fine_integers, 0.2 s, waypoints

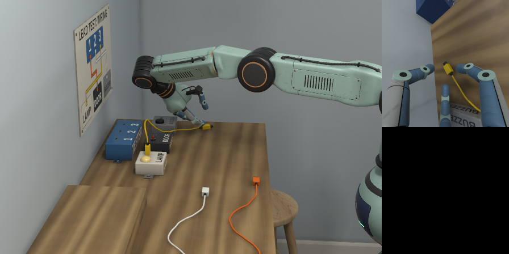R 498 -367 904, -58 -47 -67, 51 43 -74, 50, tips 0 -33 147, 28 16 147, -29 17 146. Base. Camera 384 1512 1557, 7 -94 -34, -100 -7 0
49812,-36747,90413,-10917,-23408,10386,4989,0,-3282,14674,2829,1622,14652,-2896,1665,14643,0,0,0

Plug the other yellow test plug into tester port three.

49439,-37334,89982,-10638,-23411,10743,3676,0,-2732,14624,2329,1372,14602,-2446,1415,14593,-1,-6,0
